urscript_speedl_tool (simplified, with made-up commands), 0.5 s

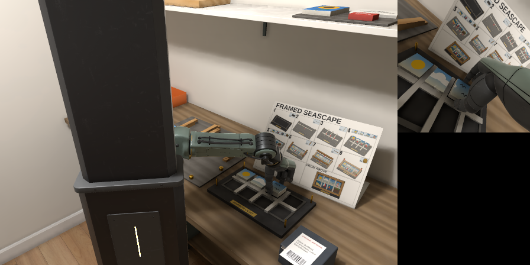R 266 728 925, 0 100 -1, 73 0 68, 33, tips 19 20 149, 19 90 150, 8 54 76, -13 51 67. Base. Camera 782, -1 47 88, 100 3 0

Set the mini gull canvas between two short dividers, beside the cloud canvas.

speedl(in_tool([-0.001, 0.000, 0.010, -0.04, 0.05, -0.02]), a=5)
rq_move(217)
set_thumb([0.000, 0.000, 0.000])
set_index([0.000, 0.000, 0.000])
set_middle([0.000, 0.000, 0.000])
set_ring([0.000, 0.000, 0.000])
set_base([0.000, 0.000, 0.000])
